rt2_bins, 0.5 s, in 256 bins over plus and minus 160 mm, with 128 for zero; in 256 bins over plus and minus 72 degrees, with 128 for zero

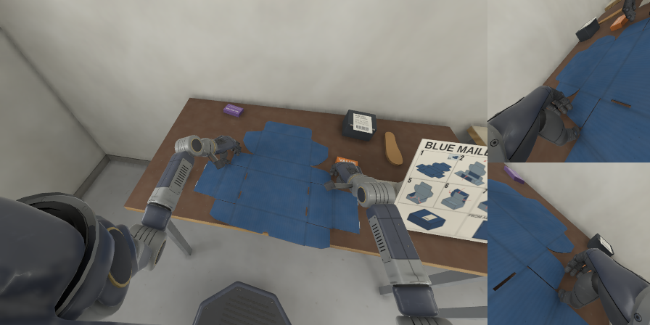R 606 -183 802, 24 5 -97, 95 19 24, 36, tips 14 21 124, 21 72 126, 4 72 125, -12 73 122, -28 75 109. L 598 225 802, 22 -11 -97, -86 45 -25, 36, tips 15 -21 125, 21 -72 125, 4 -72 126, -12 -73 122, -27 -75 109. Base. Camera 106 23 1436, 59 18 -79, 30 -96 0

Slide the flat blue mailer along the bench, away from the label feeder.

0 93 131 128 128 128 128 156 128 128 128 128 128 128 128 128 128 128 128 128 128 128 128 67 129 128 128 128 128 155 128 128 127 128 128 128 128 128 128 128 128 128 128 128 128 128 128 128
